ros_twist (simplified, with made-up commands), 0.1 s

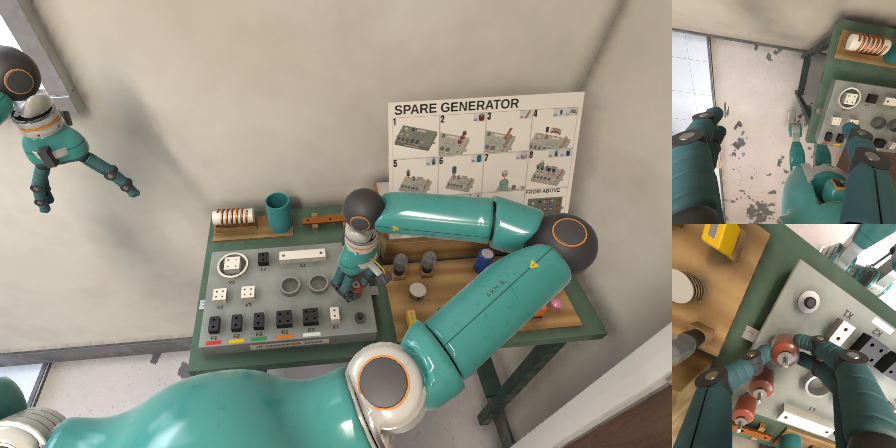R 362 -255 893, -1 2 -100, -47 88 2, 22, tips 0 -20 144, 12 18 146, -12 19 146. L 507 215 1110, 0 0 -100, 0 -100 0, 126, tips 0 75 145, 12 -74 147, -12 -74 147. Base. Camera -87 -134 1621, 65 -11 -75, -18 -98 -1

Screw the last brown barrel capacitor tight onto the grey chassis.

right_twist: {linear: {x: -0.003, y: 0.001, z: 0.000}, angular: {x: 0.00, y: -0.01, z: -1.88}}
right_gripper: {position: 0.007}
right_thumb: {thumb_x: 0.000, thumb_y: 0.000, thumb_z: 0.000}
right_index: {index_x: 0.000, index_y: 0.000, index_z: 0.000}
right_middle: {middle_x: 0.000, middle_y: 0.000, middle_z: 0.000}
left_twist: {linear: {x: 0.000, y: 0.000, z: 0.000}, angular: {x: 0.00, y: 0.00, z: 0.00}}
left_gripper: {position: 0.126}
left_thumb: {thumb_x: 0.000, thumb_y: 0.000, thumb_z: 0.000}
left_index: {index_x: 0.000, index_y: 0.000, index_z: 0.000}
left_middle: {middle_x: 0.000, middle_y: 0.000, middle_z: 0.000}
cmd_vel: {linear: {x: 0.000, y: 0.000}, angular: {z: 0.00}}
